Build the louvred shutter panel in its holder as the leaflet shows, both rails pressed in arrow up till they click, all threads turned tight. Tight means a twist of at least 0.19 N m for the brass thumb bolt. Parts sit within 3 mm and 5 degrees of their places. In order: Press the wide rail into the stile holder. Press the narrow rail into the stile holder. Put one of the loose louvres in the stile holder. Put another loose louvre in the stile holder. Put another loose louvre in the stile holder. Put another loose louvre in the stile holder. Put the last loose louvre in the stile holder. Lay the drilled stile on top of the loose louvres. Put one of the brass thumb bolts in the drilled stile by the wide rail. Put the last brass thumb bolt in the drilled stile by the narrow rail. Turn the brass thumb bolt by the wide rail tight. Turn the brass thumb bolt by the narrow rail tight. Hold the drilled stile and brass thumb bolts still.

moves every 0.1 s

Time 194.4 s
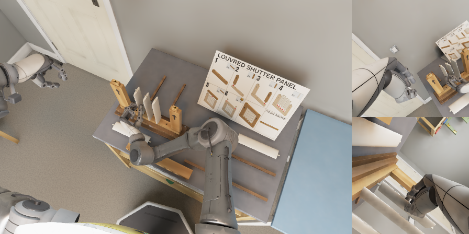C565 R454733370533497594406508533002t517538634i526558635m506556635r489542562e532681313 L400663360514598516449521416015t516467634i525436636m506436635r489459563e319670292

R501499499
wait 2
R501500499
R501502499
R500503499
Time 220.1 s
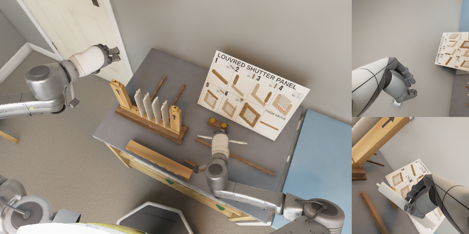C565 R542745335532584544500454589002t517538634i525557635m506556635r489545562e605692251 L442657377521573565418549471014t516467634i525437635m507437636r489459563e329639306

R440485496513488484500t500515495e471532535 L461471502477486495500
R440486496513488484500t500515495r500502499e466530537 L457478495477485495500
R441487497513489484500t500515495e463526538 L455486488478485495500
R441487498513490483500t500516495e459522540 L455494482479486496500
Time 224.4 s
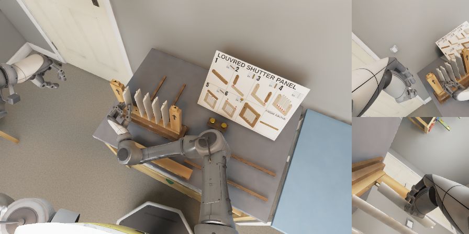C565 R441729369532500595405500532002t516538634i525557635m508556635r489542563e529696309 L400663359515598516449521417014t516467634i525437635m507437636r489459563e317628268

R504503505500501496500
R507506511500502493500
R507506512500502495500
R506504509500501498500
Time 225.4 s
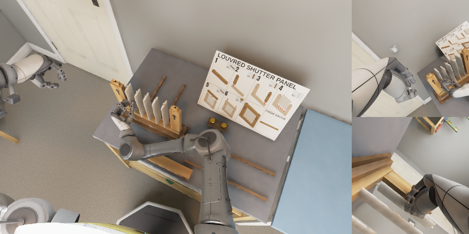C565 R444732374535498594406507535002t516538634i525557635m508556635r489542563e529696309 L400663359515598516449521417014t516467634i525437635m507437636r489459563e317628268

R501501499
R501502498
R500503498
R500504499
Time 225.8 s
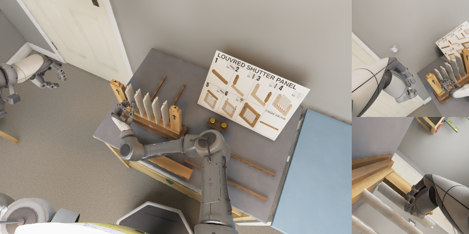C565 R444734374535498594406507535002t516538634i525557635m508556635r489542563e529697309 L400663359515598516449521417014t516467634i525437635m507437636r489459563e317628268

R501505499
R501504499
R501502499e497498501
hold
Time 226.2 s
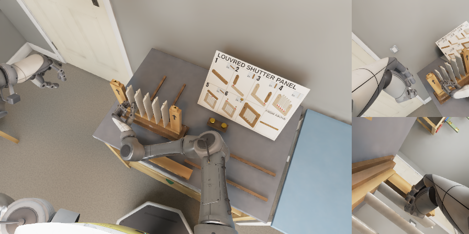C565 R444736375535498594406507535002t516538634i525557635m508556635r489542563e528697309 L400663359515598516449521417014t516467634i525437635m507437636r489459563e317628268

hold
R500500498
hold
R501499499
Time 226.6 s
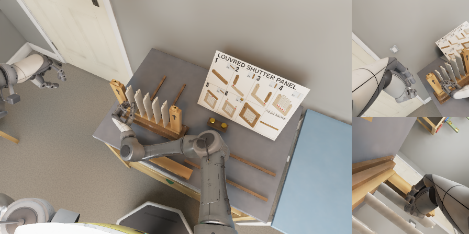C565 R444736374535498594406507535002t516538634i525557635m508556635r489542563e528697309 L400663359515598516449521417014t516467634i525437635m507437636r489459563e317628268

hold
Rt499493500i499504500m500504500r500498501
Rt499494499
Rt499494499
Rt499496500i500503500m500504500
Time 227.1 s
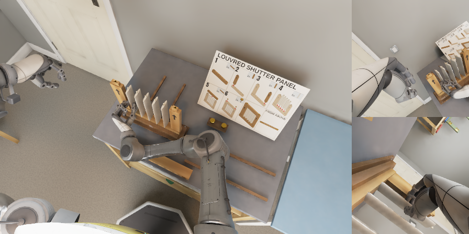C565 R444736374535498594406507535011t516532633i524561635m508559635r489541564e528697309 L400663359515598516449521417014t516467634i525437635m507437636r489459563e317628268

Rt500500501i501503501
Rm499502500
Rm499501500
Rt500501500
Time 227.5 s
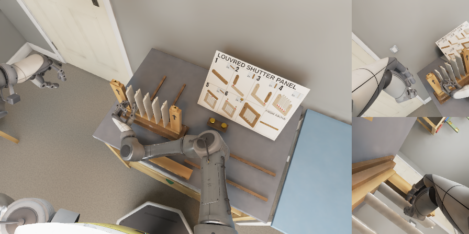C565 R444736374535498594406507535015t516532634i525564636m507562635r489540564e528697309 L400663359515598516449521417014t516467634i525437635m507437636r489459563e317628268

Rt500501500
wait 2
R497499492t500499500i500505500m500507500r500503508 Li501494500m500494500r500497508
R494499484t499496500i500509500m500510500 L502499499t499504500i501491500m500491500
R491499477t499493500i500511500m500512500 L506502497497502500500t499507500i501489500m500488500
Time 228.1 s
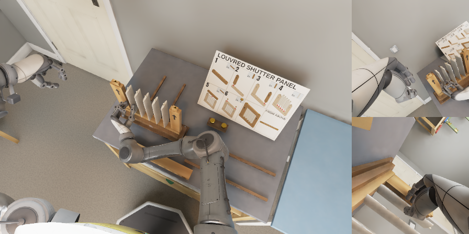C565 R443736371534498594406507534020t515532634i525568636m507568635r489543570e527698308 L400663360515598516449521417019t516468634i525432635m507432636r489457569e317628268

R490500474t498490500i500511500m500511500 L512507496494504500500t498510500i500489500m500489500
R491503474499499503500t498489500i500511500m500511500e493509496 L518517498491505500500t498511500i500489501m500489500
R494507473498498507500i500508500m500508500e498511495 L522528499489505499500t498511500i500489501m500489500
R499510467497497513500t499495500m500505500e507517491 L527539500488506499500t498511500i500489500m500489500
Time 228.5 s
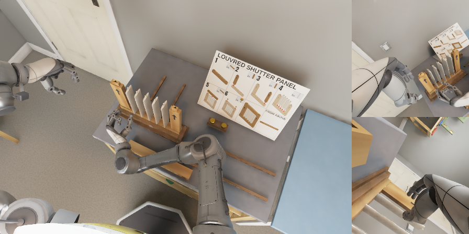C565 R438738360533501594406503533046t514520634i525582636m507582635r489543572e526702306 L407671358516599502444511418046t513480634i526418636m507418636r489456571e319628277

R503513459496495520500e515524486 L530546499488506500500t498511500i500489500m500489500
R506513453495493524500e521526482 L531549498489506500500t499509499i500491499m500491499
R508514450493493524500e523527480 L531550496491505500500m500494500
R510514449491493524500e524525478 L531549494492504500500
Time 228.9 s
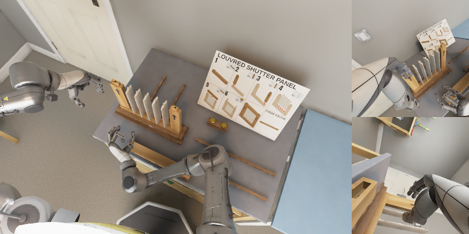C565 R440745341521519596407474525049t513518634i525583636m507584635r489543572e534713299 L420693358516597483436497423070t512492634i526406635m507406635r489456571e324632294

R512514449491493524500e526523477 L531549493494503501500t500501500i500499500
R514514451490493523500e528520476 L531548492495502501500
R516514452488492522500e531517476 L532548489496501501500
R520512453486492522500e534511476 L533547486498500502500
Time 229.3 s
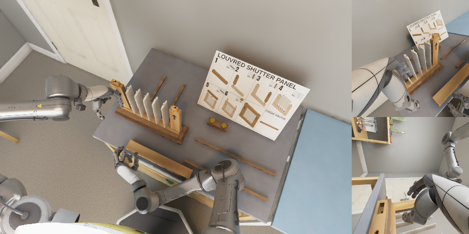C565 R445751319500539592418447522049t513518634i525583636m507584635r489543572e547722288 L433714354513596474434489426072t511493634i526405635m507405636r489456571e332642310

R523510455485492522500e536506477 L534545484500500502500
R526509458484492521500e539499478 L534544482501499502500
R530507461481493520500e543492480 L534543479502497502500
R535504467479493519500e547481482 L534541475504496503500
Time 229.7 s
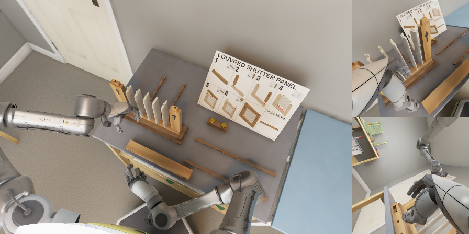C565 R455756300475557578436430530049t513518634i525583636m507584635r489543572e564722279 L448734346510596474435486425072t511493634i526405635m507405636r489456571e342659323

R539501474477494518500e551470485 L534540472506495504500
R545496485475496515500e553457487 L535537468508493504500
R548491497474499511500e552446489 L535534466509492504500
R549487509474502507500e548436490 L532529465511492504500
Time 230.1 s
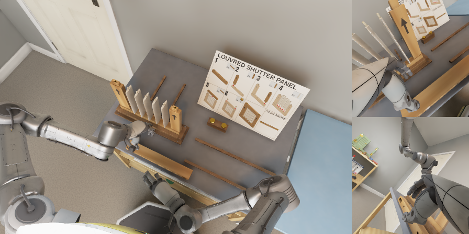C565 R470756292457571556448430549049t513518634i525583636m507584635r489543572e586706272 L461750335506598482442489419072t511493634i526405635m507405636r489456571e358684331

R549484520475505504500e542431490 L528525466512491505500
R546482528477508502500e533432490 L521519471510492504500
R543481533479510499500e524436490 L514513478508493503500
R540481538482512497500e515440494 L506507487505496502500
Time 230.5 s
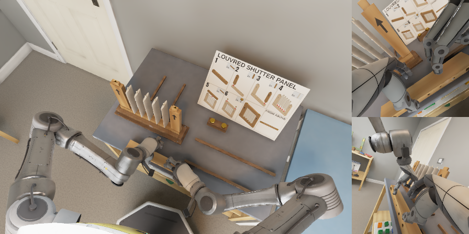C565 R493749303458586528459454579050t513518634i525583636m507584635r489543572e601677268 L472760322501600498454499411072t511493634i526405635m507405636r489456571e376704331

R537482541484514496500e507444500 L501503494
R535483543485515495500e500448505 L499501498501500500500e501500501
R534485544486516494500e494451510 L499500500e501500501
R533486546488517493500e487454515
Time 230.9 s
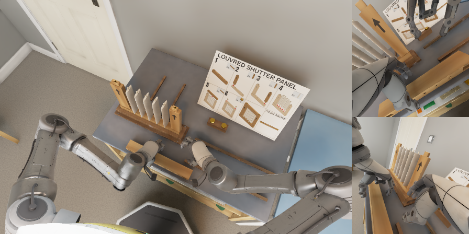C565 R510742321467593515477477594050t513518634i525583636m507584635r489543572e602654268 L473762321500600500455500411072t511493634i526405635m507405636r489456571e379706331

R531487547490518492500e485462517
R530490547491519491500e483471519
R530494548491520491500e479476523
R529498548492521491500e477484526
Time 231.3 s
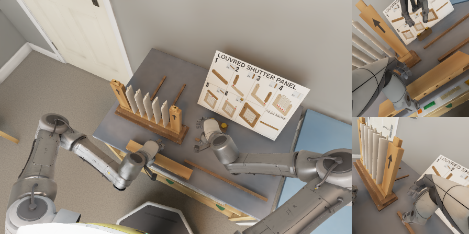C565 R524738341479598506503494600050t513518634i525583636m507584635r489543572e595640275 L473761321500600500455500411072t511493634i526405635m507405636r489456571e379706331

R527503547494522490500e473491531
R526512544495522489500e468498536
R524521540495522488500e469513536
R517527528497517490500e478526528
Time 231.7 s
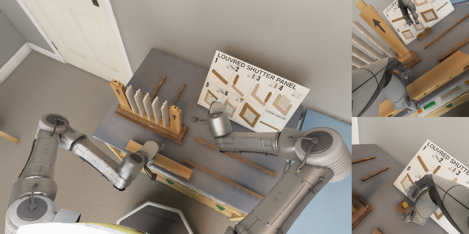C565 R536743361493600501535502594050t513518634i525583636m507584635r489543572e584639288 L472761321500600500455500411072t511493634i526405635m507405636r489456571e379706331

R511530516499512493500
R507524506
R503517500
R501509498501500498500
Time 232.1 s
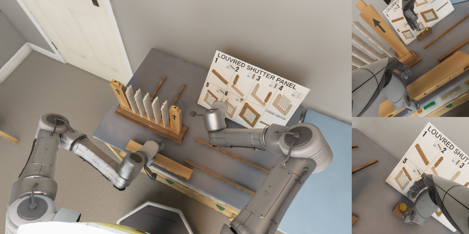C565 R540753365499600500545501589050t513518634i525583636m507584635r489543572e581648293 L473761321500600500455500411072t511493634i526405635m507405636r489456571e379706331

hold
hold
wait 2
R499500499
L499499499
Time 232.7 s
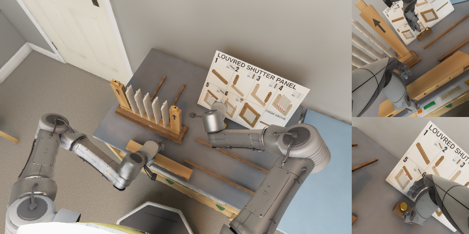C565 R540754365500600500545500589050t513518634i525583636m507584635r489543572e580649294 L472761321500600500455500411072t511493634i526405635m507405636r489456571e379706331

R499499500
hold
R499499499
hold
L499503499t501496500i500504500m500503500
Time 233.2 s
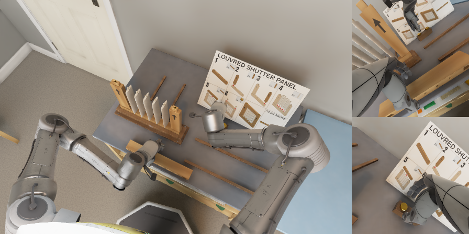C565 R540754365500600500545500589050t513518634i525583636m507584635r489543572e580649294 L472761321500600500455500411072t511493634i526405635m507405636r489456571e378706331

L499509499t501495500i500506500m500505500
L499513499t501495500m500505500
L500512499t501495500i500505500m500505500
L500510499t501496500i500505500m500505500
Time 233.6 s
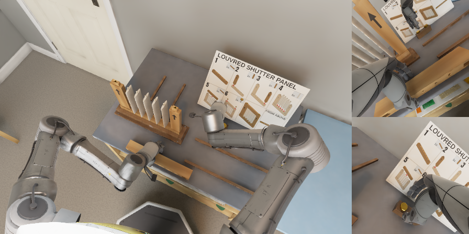C565 R540754365500600500545500589050t513518634i525583636m507584635r489543572e580649294 L472766321500600500455500411060t512487634i526412635m507410636r489456571e378709329

L499507499t501496500i500505500m500505500
L499503499t501496500i500505500m500505499
L500501499t501496500i500505500m500506499
L500501499t501496500i500505500m500505500
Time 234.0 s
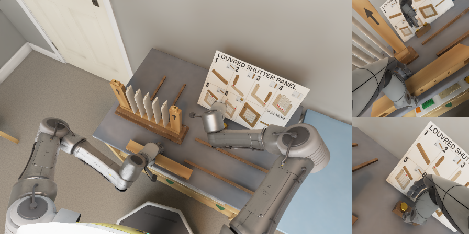C565 R540754365500600500545500589050t513518634i525583636m507584635r489543572e580649294 L472768321500600500455500411049t513482634i526418635m507417635r489456571e378710329

Lt501496500i500505500m500504500
Li500505500m500504500
Lt501497500i500499500m500505500
Lt500493499i499503499m500503499
Lt502479496i499510498m500508497r500500498
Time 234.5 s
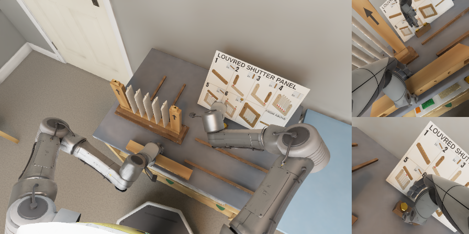C565 R540755365500600500545500589050t513518634i525583636m507584635r489543572e580649294 L472769321500600500455500411042t514479634i526421635m507421635r489456571e377710329

Lt503467491i498517496m499515495r500500497
Lt503465489i498518496m499516494
Lt503464488i498519495m499518494r500500497
L500498500t503464488i498520495r500500497
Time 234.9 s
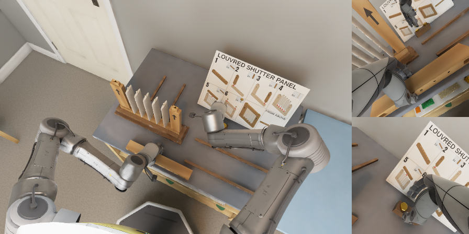C565 R540754365500600500545500589050t513518634i525583636m507584635r489543572e580649294 L472769321500600500455500411039t514477634i525422635m507422635r489456568e377710328

L500495500t503464488r500500497
L499492500502499499500t503464488r500499497
L498491501506499496500t503464488r500499497e497498500
L496487503511498493500t503464488i498519495r500499497
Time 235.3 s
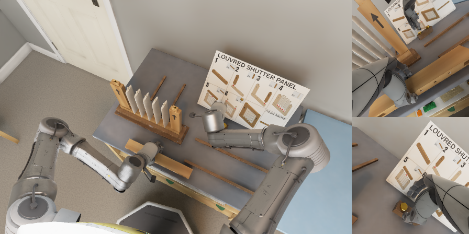C565 R540755365500600500545500589050t513518634i525583636m507584635r489543572e580649294 L472766322504600506456508411039t514477634i525422635m507422635r489455563e377710329

L494479504516496490500t503464488r500499497
L493472504520495488500t503464488
L492466506523495486500t503464488r500499499e491507491
L492462507524495485500t503464488r500499499e492503494
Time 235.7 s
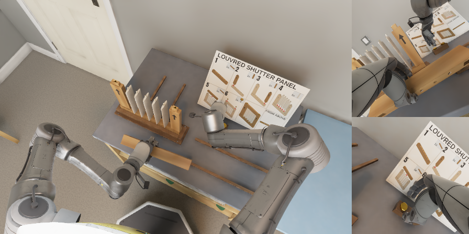C565 R540754365500600500545500589050t513518634i525583636m507584635r489543572e580649294 L469752326521591537467542415039t514477634i525423635m506422635r489454561e372713325

L492459507525496485500t503464488e493501496
L492458508525496486500t503464488e491505492
L493457510524496486500t503464488e485513483
L493455513523496487500t503464488e485510485
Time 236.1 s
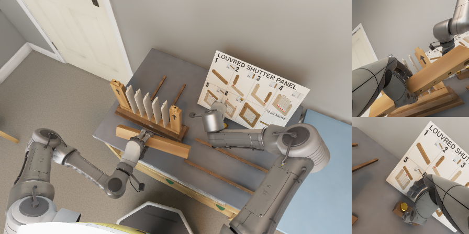C565 R540755365500600500545500589050t513518634i525583636m507584635r489543572e580649294 L466733332535566567484574435039t514478634i525423635m506423635r489454560e368716320

L493454515523497488500t503463487e490497497
L494453517523498489500t503463487e495486508
L494452519522498490500t502463487e496480513
L495453522521498491500t502464487e496475515
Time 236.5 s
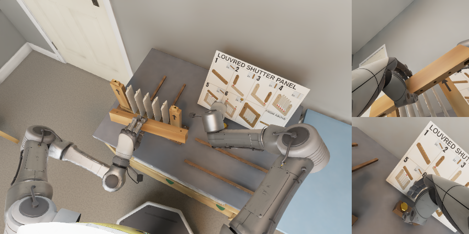C565 R540755365500600500545500589050t513518634i525583636m507584635r489543572e580649294 L464714339540539583497591459039t514478634i525423635m506423635r489454560e365712322

L495453525520499493500t502464487e495470515
L495454528518500496500t502463488e492466515
L495455532517501498500t502463488e489461514
L496460536515502499500t502463488e487460511
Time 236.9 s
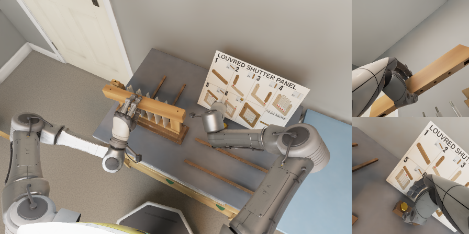C565 R540754365500600500545500589050t513518634i525583636m507584635r489543572e580649294 L462691355542508590504599489039t514478634i525423635m506423635r489454560e361697328

L496467538512503501500t502463488e487462507
L496481535508503502500t502463488e489470504
L495497527504502501500t502463488m500516495
L496505517502501501500t502463488
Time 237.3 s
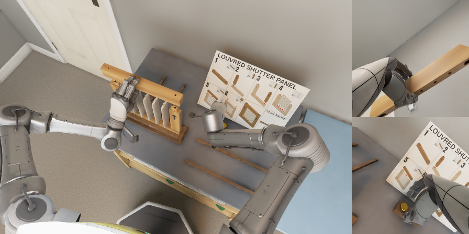C565 R540754365500600500545500589050t513518634i525583636m507584635r489543572e580649294 L461685369545500589502600499039t514478634i526423635m507423635r489454560e356685330

L498505507t502463488
L500502500t502463488
L500501498t502463488
Lt502463488
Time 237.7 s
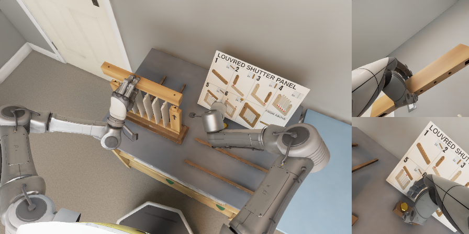C565 R540754365500600500545500589050t513518634i525583636m507584635r489543572e580649294 L460686370545500589501600500039t514478634i526423635m507423635r489454560e356685329

Lt502463488
Lt502463488
Lt502463488
Lt502463488
L501498498500500499500t502463487
L501499498t502463487
L500505499500500500500t502463488
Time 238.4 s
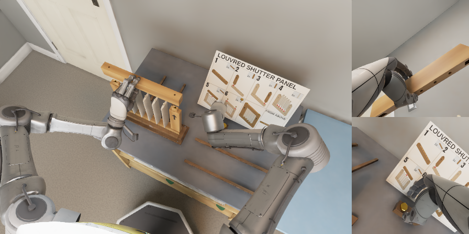C565 R540754365500600500545500589050t513518634i525583636m507584635r489543572e580649294 L460686370545500589502600499039t514478634i526423635m507423635r489454560e356685330

L500512499t502463488
L500518498t502463488
L500520499499500500500t502463488e505510500
L500517499t502463488e506507501
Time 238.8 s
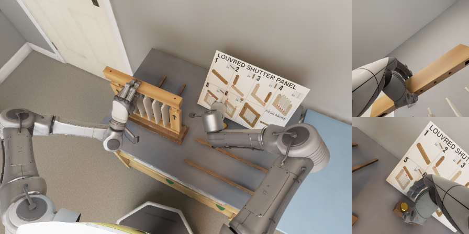C565 R540755365500600500545500589050t513518634i525583636m507584635r489543572e580649294 L460694370545500589502600499039t514478634i526423635m507423635r489454560e357689329

L501512499t502463487
L501508498t502463487
L500505498t502463488
L500503499t502463488
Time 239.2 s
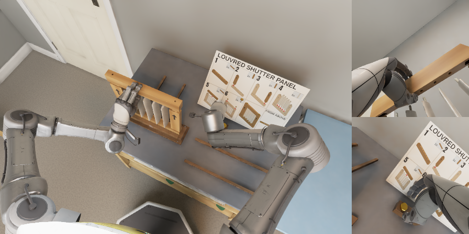C565 R540754365500600500545500589050t513518634i525583636m507584635r489543572e580649294 L460698370545500589502600499039t514478634i526423635m507423635r489454560e358691329

L500502499t502463488
L500502498t502463487
L500502498t502463487
L500502499t502463488m499517494
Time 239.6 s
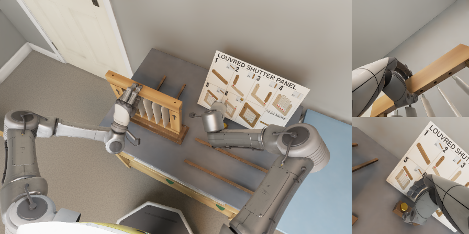C565 R540755365500600500545500589050t513518634i525583636m507584635r489543572e580649294 L460700370545501589502600499039t514478634i526423635m507423635r489454560e358692328

L500502499t502463488
L501502499t502463488
L501501499t502463488
L500501498t502463488
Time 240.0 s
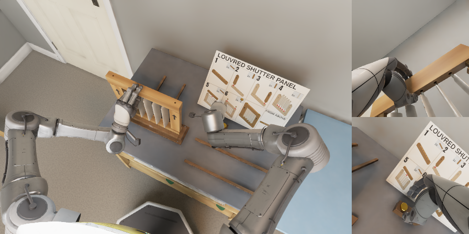C565 R540755366500600500545500589050t513518634i525583636m507584635r489543572e580649294 L460701370545501589502600499039t514478634i526423635m507423635r489454560e358693328

L500502498t502463488
L501503498t502463488
L501503499t502463488
L500503499t502463488i498518496
